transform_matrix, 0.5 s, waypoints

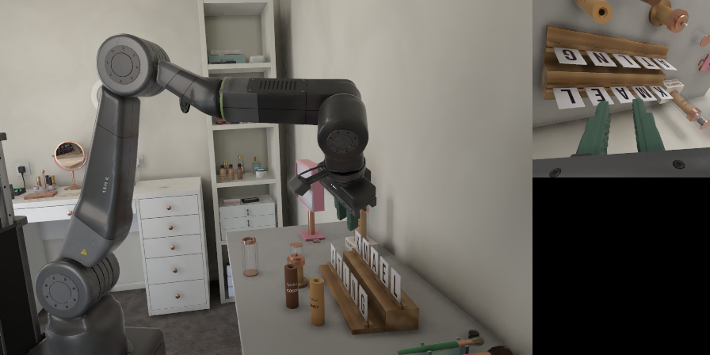R 594 77 231, 6 56 -83, -56 71 43, 22. Base. Camera 552 -657 457, -15 97 -19, 99 14 -5
matrix: -0.825 -0.562 0.061 0.594 -0.439 0.705 0.557 0.077 -0.356 0.433 -0.828 0.231; gripper: 0.022
base: 0.000 0.000 0.000

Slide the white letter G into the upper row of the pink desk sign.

matrix: -0.374 -0.927 -0.011 0.619 -0.808 0.320 0.494 0.048 -0.455 0.194 -0.869 0.190
base: 0.000 0.001 0.000
